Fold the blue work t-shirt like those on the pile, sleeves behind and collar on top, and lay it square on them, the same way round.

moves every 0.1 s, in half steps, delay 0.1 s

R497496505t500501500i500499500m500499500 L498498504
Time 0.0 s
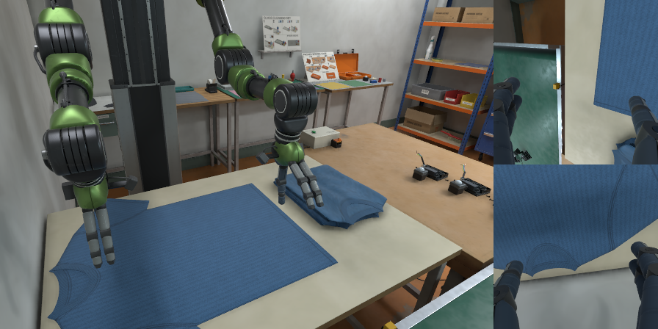C526 R423600381500600500542500409126t500425646i512574647m488574647e394514439 L528594408520588457464548580126t500575645i512426647m488426647e487531498

R493502506498500499500t500509500i500491500m500491500 L497498512
R489512506495500497500t500512500i500488500m500488500 L496500527
R481524507492500494500t500511500i500489500m500489500 L493502543
R476530509490498493500t500510499i500490499m500490499 L492504556498498499500
R472534509488498492500t500511500i500489500m500489500 L490504564
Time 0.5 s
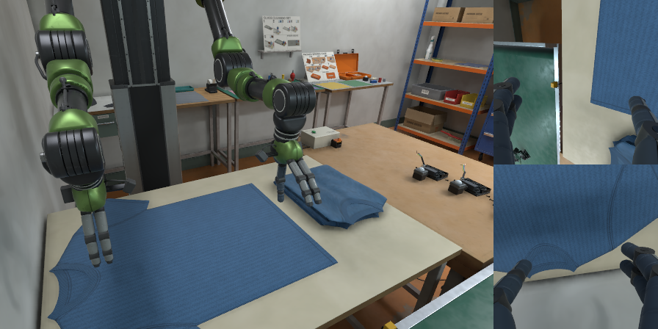C526 R421603381502600497542497409107t500437646i512561647m488561647e393517441 L527594413520588457463548580126t500575645i512426647m488426647e486534501

R469536510486498491500t500511500i500489500m500489500 L489506570
R465538513485500491500t500512500i500488500m500488500 L491506575498498499500
R463538518483498490500t500511500i500489500m500489500 L491508582
R458534524481498489500t500511500i500489500m500489500 L490508588498498499500
R455530530481498489500t500504500i500497500m500497500 L488508592
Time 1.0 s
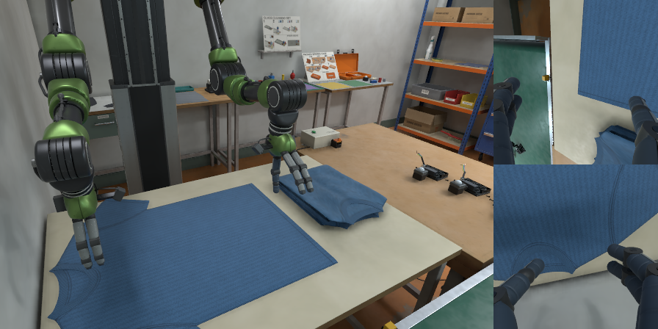C526 R414611384509599486542483411070t500455646i512543647m488543647e383534454 L525596429521587456463549579126t500575645i512426647m488426647e480545517

R453524535481498489500t500515498i500488499m500488499 L487508595498498499500
R450518541480498491500t500502500i500498500m500498500 L488510598498498499500
R448512546480498491500t500514498i500489499m500489499 L487510600498498499500
R448504551477498492500t500497500i500501500m500501500 L487510600
R448496555477496492500t500497500 L488510598499498497500
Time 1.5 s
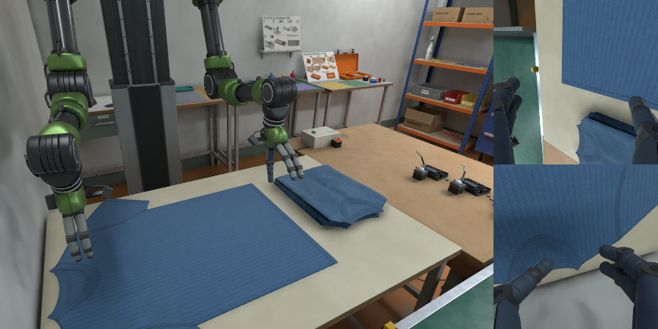C526 R405615391516595474542470414051t500467645i512535646m488535646e375545469 L523598447522586455462550578126t500575645i512426647m488426647e475551531

R448488560479496493500 L488510598499498497500
R451480563481496493500 L488510596498498499500
R453474564481498493500 L488508592498498499500
R456470561480498495500i500501500m500501500 L489508585498498499500
R459466560482498496500 L489508581
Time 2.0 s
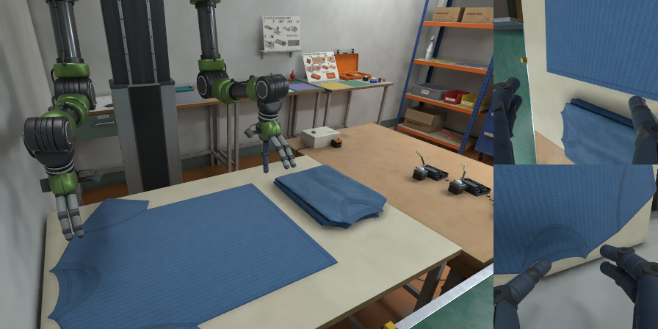C526 R394611404522589459542454422059t500461645i512537646m488537646e364555496 L521600469523586454461552576126t500575645i512426647m488426647e464555550

R462464557482498496500 L490508575498498499500
R466462555484498497500 L489506570
R470464550486498498500 L491506562
R474464545488498497500 L492504556
R481472535492498498500 L496504542
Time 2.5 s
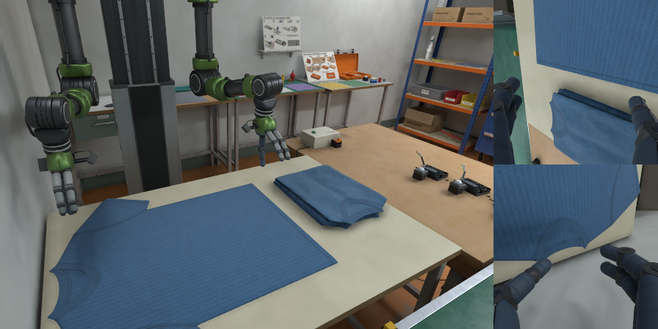C526 R388604414524583450542445428059t500461645i512538646m488538646e360556510 L519601481524585453461553575126t500575645i512426647m488426647e458556558

R488484521
hold
hold
hold
R497508501502502501500 L499508502t500495500i500505500m500505500
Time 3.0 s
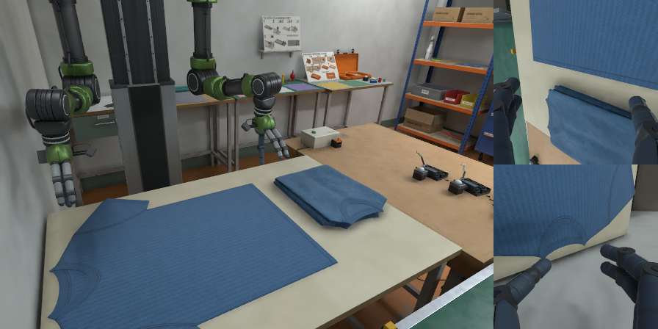C526 R386602417525582448542443430059t500461645i512538646m488538646e358555516 L519602485524585453461553576126t500575645i512426647m488426647e455555561

R497518501505502503500 L498516504504498502500t500488500i500512500m500512500
R495526502507500503500 L496524505505498503500t500488500i500512500m500512500
R496532500509500504500 L496530503509498504500t500489500i500511500m500511500
R494536499511500505500 L496534503508500506500t500489500i500511500m500511500
R494540499510502507500 L498536504510500507500t500489500i500511500m500511500
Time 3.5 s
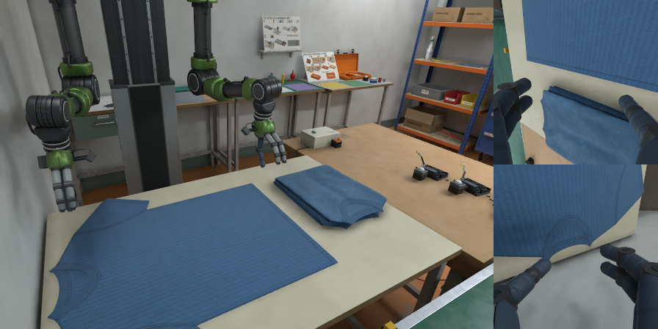C526 R385607417522585452543448426059t500461645i512538646m488538646e359556514 L519607486523587457459549577101t500560646i512442647m488442647e456556560

R493542501512502508500 L497538505510500507500t500489500i500511500m500511500
R492544503512500508500 L497542507512500508500t500489500i500511500m500511500
R492544503515500507500 L494544508512500508500t500489500i500511500m500511500
R491546505515500507500 L494544508514498509500t500494500i500505500m500505500
R489546504515500509500 L494544508515498507500t500492499i500506499m500506499
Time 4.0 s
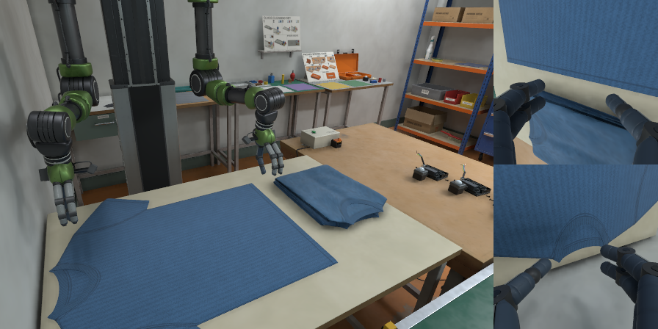C526 R384616417518590460545457422059t500461645i512538646m488538646e360556509 L518616487518592464457540581069t500544646i512457647m488457647e459556557

R489548506515500509500 L491546509515500507500t500498500i500503500m500503500
R489548506517500510500 L490546511514500509500t500493499i500506499m500506499
R489548508517502510500 L490546511514500509500t500481496i500515498m500515498
R489546508517502510500 L491544514515500509500t500495500i500504500m500504500
R489544510515500509500 L491544515516500508500t500504501i500498501m500498501
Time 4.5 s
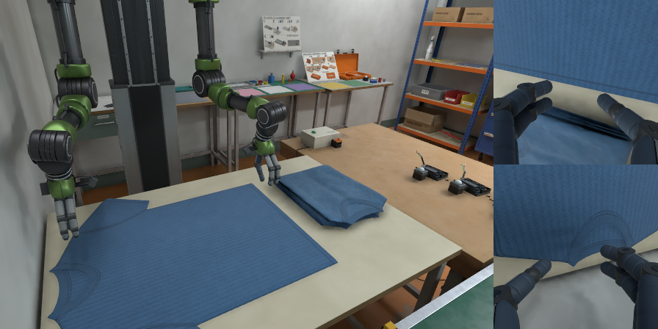C526 R382626418512595471547469417059t500461645i512538646m488538646e361556503 L516625489513596473454530584047t500531644i512467645m488467645e461556554

R488540512516500508500 L491542515516500508500
R487538514516500508500 L489542515516500508500
R487536514516500508500 L489538515515500507500
R487534514515500509500 L488536516515500507500
R489532515515500509500 L488532516515500507500
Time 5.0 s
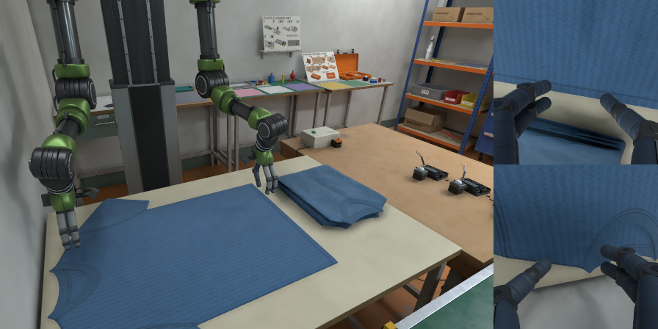C526 R379635421505598483549483414059t500461645i512538646m488538646e363555496 L514635492507599486453516587059t500539646i512462647m488462647e465555550

R490530513514500509500 L488530516512500508500
R490526513514500509500 L489526515513500506500
R490522513512500508500 L488526516513500506500
R490518513511500505500 L489522515511500505500
R491518514511498505500 L490520513509500504500
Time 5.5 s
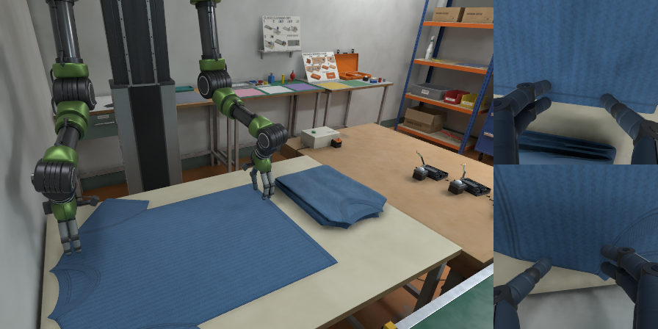C526 R377641423500600492549493413059t500461645i512538646m488538646e365554491 L512640495503600494453507588060t500539646i512462647m488462647e467555547

R492516512509498504500 L492518512509500504500
R492512512509500504500 L492516512507500503500
R494508508 L494510508505500503500
hold
hold
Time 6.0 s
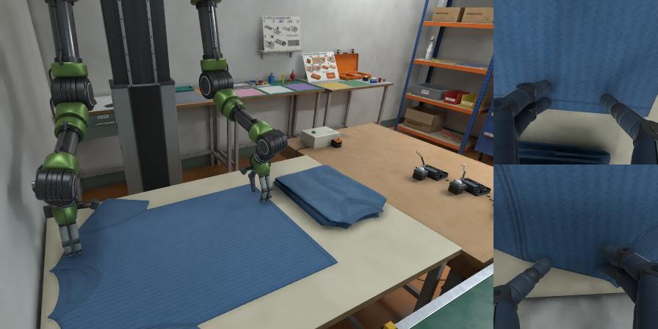C526 R376644425497600498549500413059t500461645i512538646m488538646e366553488 L511644497501600500453501588060t500539646i512462647m488462647e469555545

hold
hold
hold
R499498502 L499498502
hold
R498498504
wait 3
R499502502 L499502502
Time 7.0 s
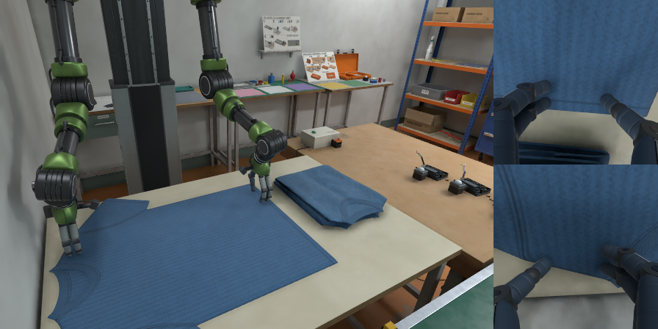C526 R375644425497600498549500413059t500461645i512538646m488538646e366553488 L510644497501600500453500588060t500539646i512462647m488462647e469555545

R501506503 L499504502498500499500
R501508503498500499500 L499506502
R503508504 L499508502
R503506504 L499508502498500499500
R503506504499500497500 L499506502
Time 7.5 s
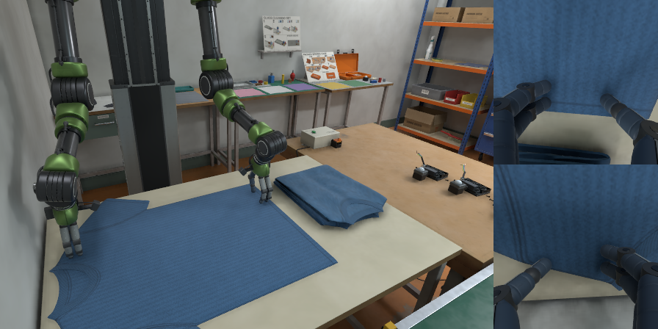C526 R376645426498600498549499413059t500461645i512538646m488538646e366553488 L510645497501600499453501588060t500539646i512462647m488462647e469555545

R501506503 L497504501498500499500
R501506503 L497504501498500499500
hold
hold
Rt500499501
Ri500501501
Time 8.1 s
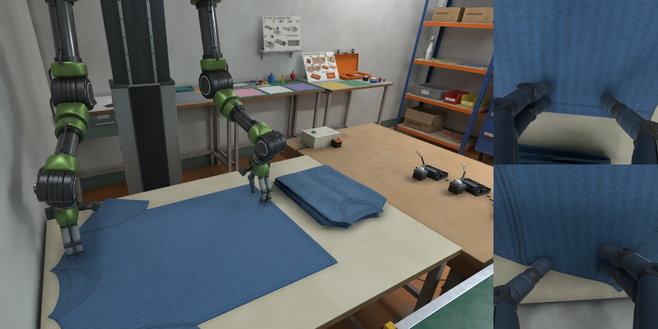C526 R376645426498600498549499413059t500461645i512538646m488538646e366553487 L510645497501600499453502588060t500539645i512462647m488462647e469555545

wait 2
Rt500503500i500498500m500498500 Lt500497500i500502500m500502500
Rt500508499i500494499m500494500 Lt500492499i500506499m500506499
Rt500513498i500490499m500490499 Lt500488498i500509498m500509498
Rt500513498i500490499m500490499 L499504502t500488498i500510498m500509498
Rt500512498i500490499m500490499 Lt500490498i500509499m500509499
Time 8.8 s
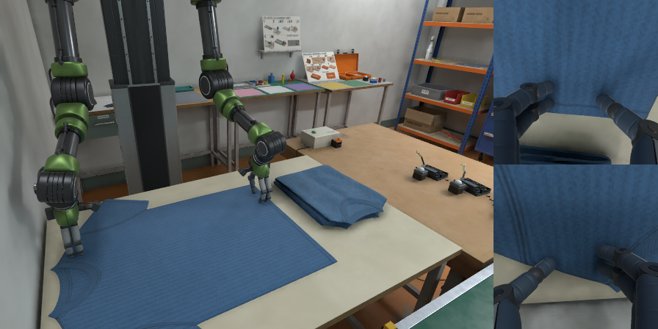C526 R376646426499600498549499413042t500471644i512531646m488530646e366553487 L510646497501600498453502588043t500530644i512470645m488470645e469555545

Rt500506500 Lt500495500
Ri500495500m500496500 Lt500498501i500503501m500503501
Rt500500501
Rt500498501i500499501m500500501 Lt500501501i500500501
Rt500495501i500503501m500503501 Lt500504501i500498500m500498500
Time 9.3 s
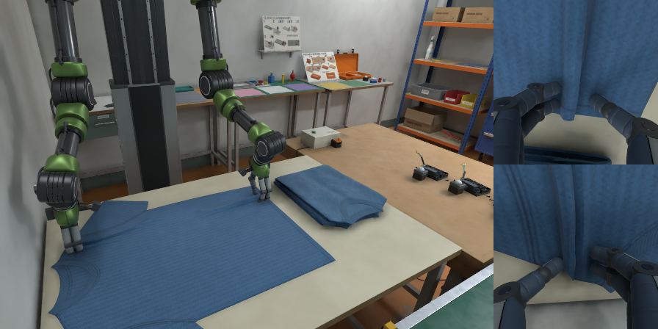C526 R376646426499600497549498413030t500477644i512525645m488524646e366553488 L510646497502600498453502588034t500525644i512474646m488474646e469555545

Rt500491502i500506501m500506501 Lt500507502i500495501m500495501
Rt500491502i500507501m500507501 Lt500508502i500494501m500494501
Rt500491502i500507501m500507501 Lt500508502i500494501m500494501
Rt500492501i500506501m500506500 Lt500508501i500495500
Rt500492501i500505501m500505500 Lt500507501i500496500m500497500
Rt500493501i500504501 Lt500507501
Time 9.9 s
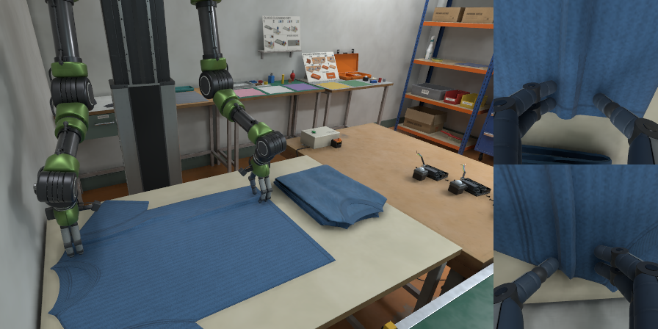C526 R376645426499600497549498413045t500469645i512531646m488532646e366553488 L510645497501600498453502588046t500531645i512468647m488468647e469555545

Rt500502500i500499500m500498500 Lt500498500i500502500m500502500
Rt500510499i500494499m500492499 Lt500491499i500507499m500507499
Rt500517496i500488498m500486498 Lt500485497i500512498m500512498
Rt500520494i500485496m500484496 Lt500482495i500514497m500514497
Rt500516495i500486497m500487497 Lt500485496i500512498m500512498
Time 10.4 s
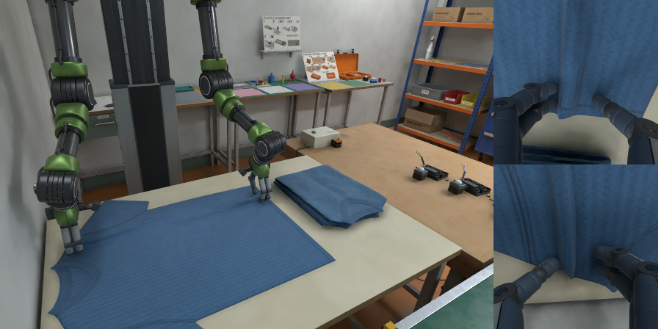C526 R376646426499600497549498413030t500478643i512525645m488525645e366553488 L510646497501600498453502588031t500523644i512474645m488475646e469555545

Rt500507499i500492499m500493499 Lt500493499i500507499m500507499
Rt500499502i500498501m500498501 Lt500500502i500502501m500503501
R499498502t500496503i500501502m500501502 Lt500503502m500500501
Rt500492503i500505502m500505502 Lt500507502i500496501m500496501
Rt500489503i500508502m500508502 Lt500511503i500493502m500493502
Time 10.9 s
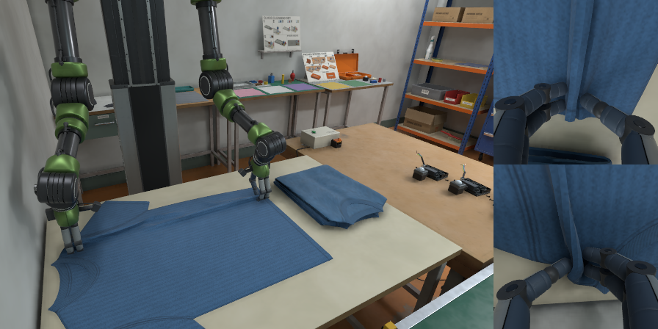C526 R376646426499600497549498413013t500486642i512517644m488516644e366553488 L510646497502600498453502588016t500515643i512482645m488482645e469555545

Rt500488503i500509502m500509502 Lt500511503i500493502m500493502
Rt500490503i500508503m500508502 Lt500510502i500493501m500493501
Rt500491502i500507502m500507501 Lt500508502i500495501m500495501
Ri500506502m500505501 Lt500507502i500496501m500496501
Rt500493501m500504501 Lt500506502i500497501
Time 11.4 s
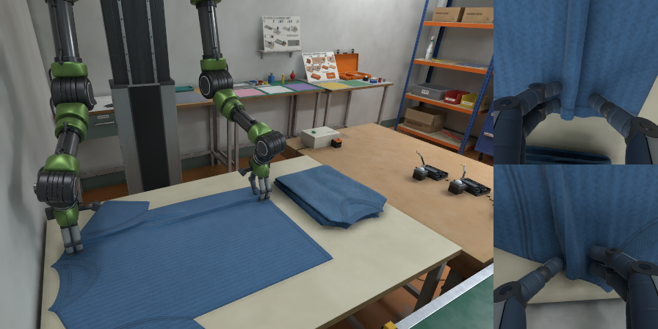C526 R376645426499600497549498413034t500474645i512525646m488526646e366553488 L510645497502600498453502588034t500525645i512474646m488474647e469555545

Rt500501500i500499500m500498500 Lt500499500i500502500m500502499
Rt500510498i500493498m500492498 Lt500492498i500507498m500507498
Rt500518494i500487496m500486496 Lt500487496i500511497m500511497
Rt500521492i500484495m500484495 Lt500488496i500510497m500510497
R499502502t500513496i500489498m500490498 Lt500493498i500506499m500506499
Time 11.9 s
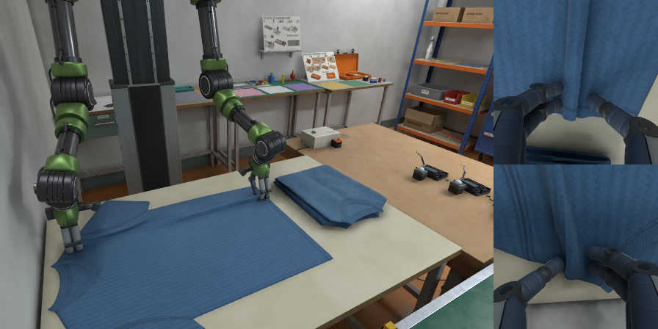C526 R376646426499600497549498413016t500484642i512518644m488518644e366553488 L510646497501600498453502588020t500518643i512481645m488481645e469555545

Rt500502501i500496500m500497500 Lt500499501i500502501
Rt500497503i500500501 Lt500502502i500500501m500500501
Rt500494504i500503502m500503502 Lt500504502i500498501m500499501
Rt500491504i500507503m500506503 Lt500506502i500496501m500496501
Rt500489504i500509503m500508503 Lt500507502i500495501m500495501
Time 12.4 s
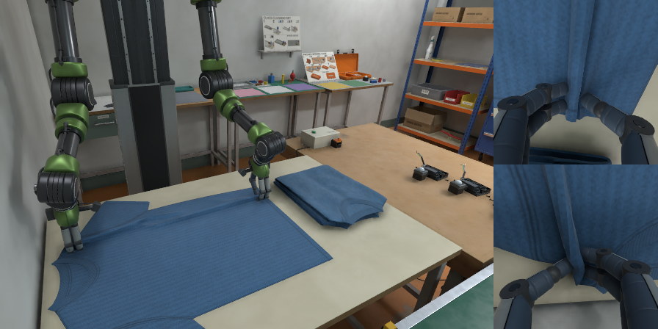C526 R376646426499600497549498413007t500489642i512512644m488513644e366553488 L510646497502600498453502588015t500515643i512483645m488483645e469555545

Rt500490502i500509502m500508502 Lt500507502m500495501
Rt500491502i500508502m500507502 Lt500506502i500496501m500496501
Rt500493501i500507501m500506501 Lt500506502i500497501m500497501
Rt500494502i500506502 Lm500498501
Rt500497501i500503501m500502500 Lt500502501i500501501m500501501
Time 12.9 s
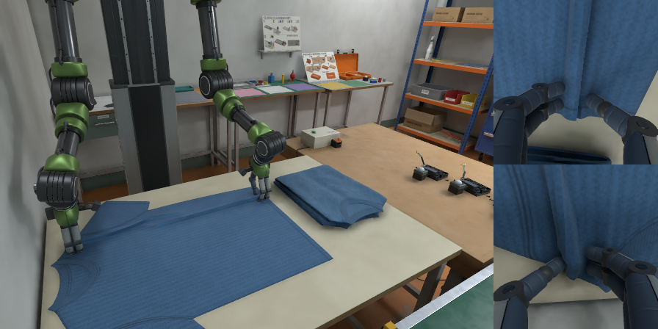C526 R376645426499600497549498413025t500478645i512520646m488521646e366553488 L510645497502600498453502588025t500520645i512479646m488478646e469555545

Rt500506499i500496499m500495499 Lt500495499i500504499m500504499
Rt500514495i500489497m500488497 Lt500488496i500509497m500509497
Rt500521492i500484495m500483495 Lt500484494i500513496m500513496
Rt500515494 Lt500489496i500509497m500509497
Rt500506499i500494499m500494499 Lt500497500i500504500m500504500
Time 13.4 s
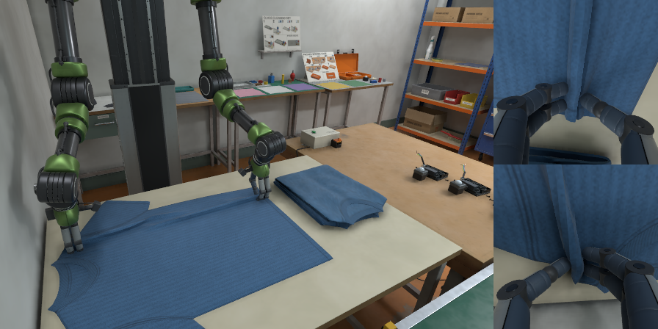C526 R376646426499600497549498413007t500489641i512513644m488513644e366553488 L510646497501600498453502588010t500512642i512485644m488485644e469555545

R499498502t500500501i500498500m500498500 Lt500502502
Rt500498502i500500501m500500501 Lt500503502i500499501m500499501
Rt500493503i500504502m500504502 Lt500503502i500499501m500499501
Rt500492504i500506503m500505502 Lt500501502
Rt500492504m500505503 Lt500499500i500501500m500501500
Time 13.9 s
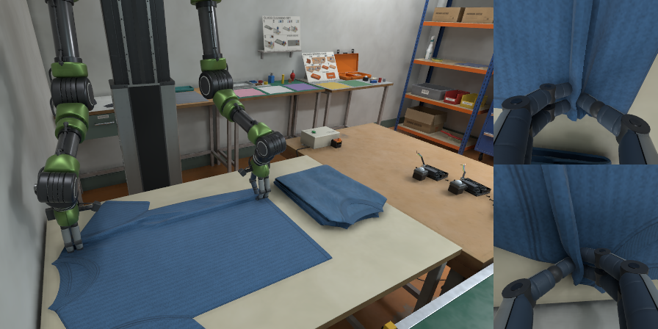C526 R376646426499600497549498413005t500489643i512511644m488511645e366553488 L510646497502600498453502588007t500511643i512487645m488487645e469555545

Rt500499502i500501502m500500502 Lt500495499i500504499m500504499
Rt500503499i500498500m500498500 Lt500487494i500511496m500511496
Rt500516493i500488496m500488495 Lt500480489i500517493m500517493
Rt500525486i500480491m500480490
Rt500520489i500484493m500484493 Lt500485492i500514494m500514494
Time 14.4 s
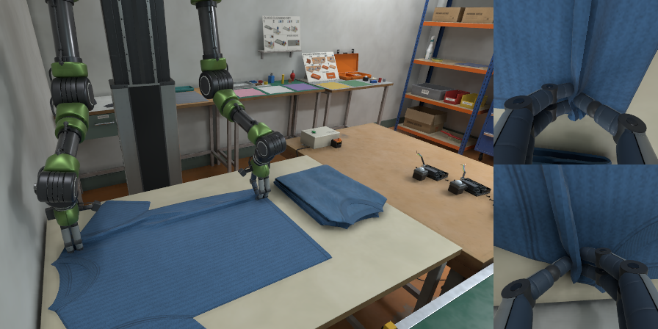C526 R376646426499600497549498413004t500489643i512510645m488510645e366553488 L510646497502600498453502588000t500506642i512490644m488490644e469555545

Rt500515493i500488495m500487495 Lt500487494i500512495m500512495
Rt500519489i500484492m500483492 L499498502t500482489i500517492m500517492
Rt500520488i500483491m500482491 Lt500480488i500518492m500518492
Rt500521487i500482491 Li500519491m500518491
hold
Rm500482491 Lt500480488m500518491
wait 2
R499492502495500497500 L499492502496500498500
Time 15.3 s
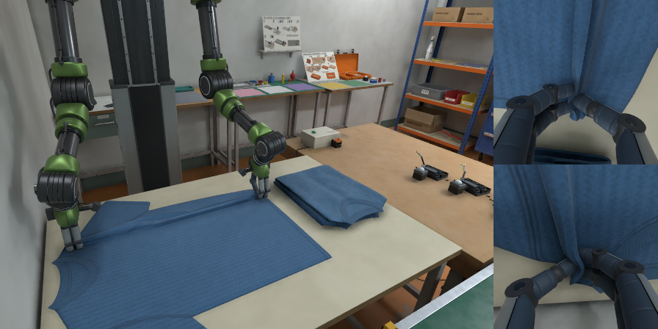C526 R376646426499600497549498413000t500494641i512508644m488508644e366553488 L510646497502600498453502588000t500506641i512491644m488491644e469555545

R499484502491500496500 L499486502491500496500
R502476496488500492500 L502476496487500494500
R504470491486500491500 L504472491486500491500
R510466483485500491500 L510466483485500491500
R513464477485500491500 L512464479485500491500
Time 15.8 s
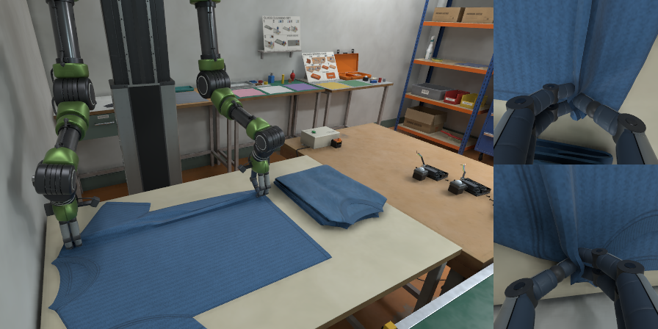C526 R377641424503599489549489414000t500494641i512508644m488508644e364554494 L511641496506599490453511587000t500506641i512491644m488491644e465555549

R514462474483500490500 L514460474483500490500
R515458472483500490500 L515458472483500490500
R515456472483500490500 L516456470482500492500
R516454470485500491500 L516454470484500492500
R516454470484500492500 L516454470484500492500t500480488
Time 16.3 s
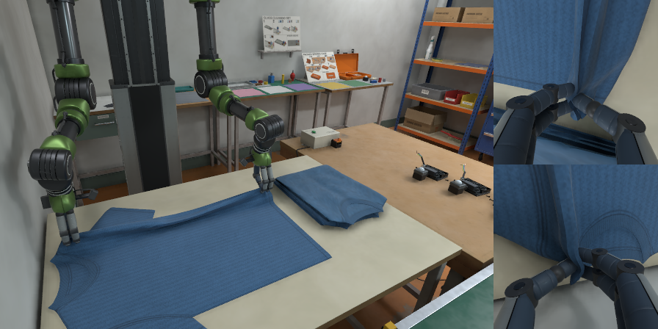C526 R381633418510597478548476416000t500494641i512508644m488508644e363555497 L515633489512597478454525585000t500505641i512491645m488491644e463556552

R517454468485500493500 L516454470486500491500
R516456470486498491500 L518456471486500491500
R516456470486498491500 L518456471488500492500
R515458472488500492500 L515458472487500494500
R514460474488500492500 L514460474487500494500
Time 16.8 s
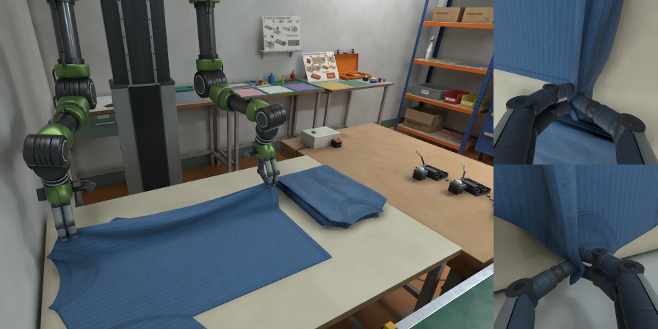C526 R384624411515594468547465419000t500494641i512508644m488508644e363555498 L518623482517594469456535582000t500505641i512491645m488491644e463556552

R514462475490500493500t500520488 L514462475487500494500t500480488m500519491
R511466476489500495500 L513466477490500493500
R509470480491500496500 L511470481492500494500
R509474485493500497500 L509474485493502497500i500520491
R506482492
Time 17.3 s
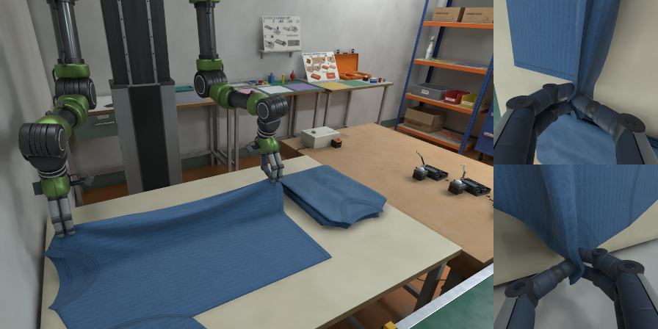C526 R387617406518591462545458421000t500494641i512508644m488508644e363555497 L521617478521591463457542580000t500505641i512491645m488491645e463556552

L502490496i500520490
R500496500 Lt500479488
hold
hold
Lt500479487m500520490
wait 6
R502490496496500498500 L504492497498500499500
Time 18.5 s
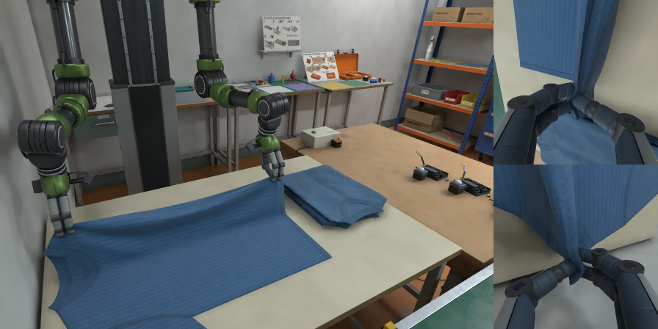C526 R387616405519590461545457422000t500494641i512508644m488508644e363555497 L521616477520590462458543580000t500505641i512491645m488491645e463556552

R504482491495500497500 L506484492495500496500
R509474485494500495500 L511474485494500495500
R511470481494500495500 L513470482492500494500
R513466477492500494500 L515466478491500496500
R514462475489500495500 L515462476491500496500
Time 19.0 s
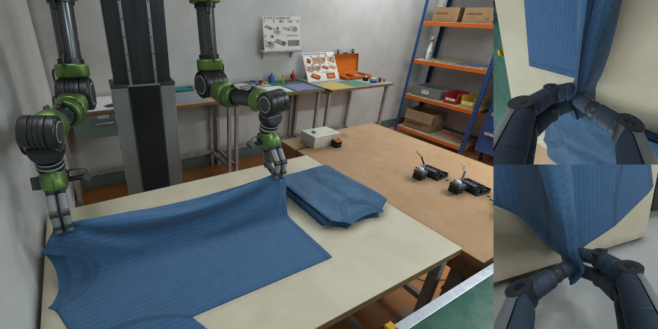C526 R389612402521588458544453423000t500494641i512508644m488508644e363555496 L523612474523588459459547578000t500505641i512491645m488491645e464556551

R514460474489500495500 L518458475489500495500
R515458472490500493500 L519456474489500495500
R518454471490500493500 L520454472487500494500
R519452469488500492500 L519452469488500492500
R520450467488500492500 L521450470488500492500
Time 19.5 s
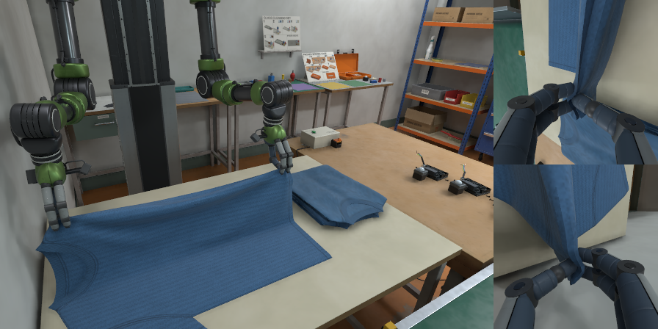C526 R392603396525584452542446427000t500494641i512508644m488508644e364554494 L527603468526584452461554574000t500505641i512491645m488491645e466555549

R519450465487500494500 L521450468488500492500
R518450466487500494500 L521450468487500494500
R520452467489500495500 L521450468489500495500
R519450469490500493500 L521450470491500496500
R519452469492500494500 L520452472491500496500
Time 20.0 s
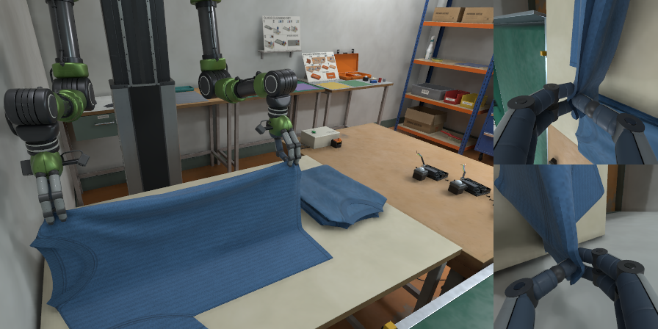C526 R397593388528579445539438432000t500494641i512508644m488508644e365554490 L532593460529578445463562569000t500505641i512491645m488491645e468555546

R518456471492500494500 L518456471491500496500
R515458472493500497500 L517458473492500494500
R514462475493500497500 L515462476492500494500
R512464479493500497500 L515464478492500494500
R511468481494500495500 L513468482493500497500
